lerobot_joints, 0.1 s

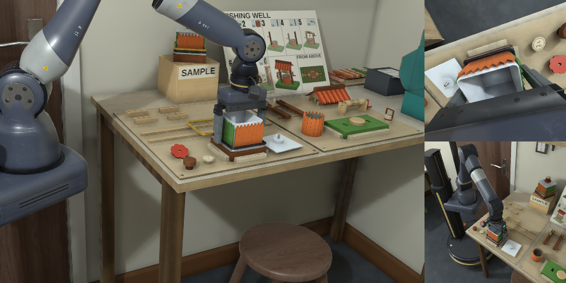R joints 43 41 76 0 63 -109, 428 -339 43, 0 0 -100, -92 40 1, 110. Torso joints 444. Base. Camera -542 -953 507, 75 53 -39, 60 -79 7
{"j1.pos": 42.7, "j2.pos": 41.0, "j3.pos": 76.3, "j4.pos": 0.0, "j5.pos": 63.0, "j6.pos": -109.5, "grip.pos": 100, "t1.pos": 444.0, "forward.pos": 0.0, "left.pos": 0.0, "turn_left.pos": 0.0}

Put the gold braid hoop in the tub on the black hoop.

{"j1.pos": 42.7, "j2.pos": 40.7, "j3.pos": 76.1, "j4.pos": 0.0, "j5.pos": 63.5, "j6.pos": -109.4, "grip.pos": 100, "t1.pos": 444.1, "forward.pos": 0.0, "left.pos": 0.0, "turn_left.pos": 0.0}
